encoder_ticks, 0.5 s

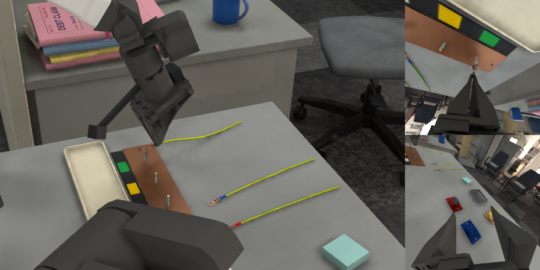R joints -58 8 134 57 20 35, 302 -368 121, 74 59 -32, 65 -52 55, 75. L joints 17 4 119 36 99 24, 374 215 43, 39 5 -92, -15 99 -1, 4. Camera 6 -655 696, 39 73 -56, 89 -46 2
1390,2135,3573,2693,2272,2451,75,2241,2089,3404,2460,3178,2319,4

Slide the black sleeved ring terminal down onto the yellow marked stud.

1390,2135,3573,2693,2272,2451,75,2339,2127,3341,2524,3244,2501,0
